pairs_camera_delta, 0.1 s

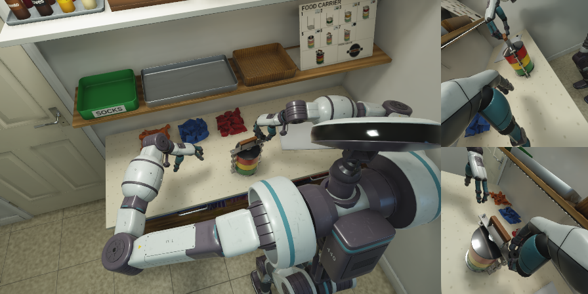R 215 -53 1261, 3 59 81, -80 -47 37, 19, tips 22 39 153, 34 78 154, 9 78 154. L -161 81 1280, 2 58 81, -86 42 -28, 119, tips 21 14 152, 30 -130 154, 6 -130 154. Base. Camera 2036, -2 -58 -81

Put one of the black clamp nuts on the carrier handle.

R: position x=+0 y=+2 z=+2 grip=-15 thumb thumb_x=+1 thumb_y=+14 thumb_z=-4 index index_x=-1 index_y=-8 index_z=-2 middle middle_x=+0 middle_y=-8 middle_z=-3 | L: position x=+0 y=+0 z=+0 index index_x=+0 index_y=+0 index_z=+0 middle middle_x=+0 middle_y=+0 middle_z=+0
